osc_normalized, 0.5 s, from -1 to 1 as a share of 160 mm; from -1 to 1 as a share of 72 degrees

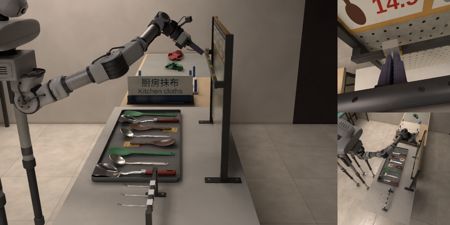R 918 301 374, 79 0 -61, 0 -100 0, 3. Base. Camera 841 -1394 686, -4 94 -34, 100 4 -1

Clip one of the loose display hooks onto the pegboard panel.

[0.003, 0.002, -0.042, 0.000, 0.000, 0.000, 0.74, 0.000, 0.000, 0.000]
